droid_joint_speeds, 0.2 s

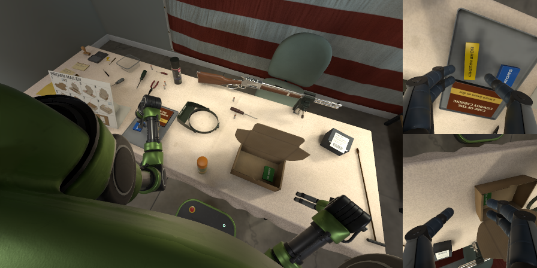R joints 29 -20 138 -15 -92 -115, 346 -342 914, 29 25 -92, 0 96 26, 60, tips 0 -39 145, 12 38 147, -12 38 146. L joints 31 7 97 -37 -89 -114, 429 511 837, 0 0 -100, -21 98 0, 53, tips 0 35 146, 12 -35 146, -12 -35 146. Torso joints 638. Base. Head 24 60. Camera 93 28 1627, 46 20 -87, 41 -91 0

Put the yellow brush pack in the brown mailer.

[0.00, 0.00, 0.00, 0.00, 0.00, 0.00, 0.53, 0.000, 0.000, 0.000, 0.000, 0.000, 0.000, 0.000, 0.000, 0.000, 0.03, -0.05, -0.50, -0.01, 0.45, 0.32, 0.58, 0.000, 0.000, 0.000, 0.000, 0.000, 0.000, 0.000, 0.000, 0.000, 0.000, 0.000, 0.000, 0.00, 0.00, 0.00]
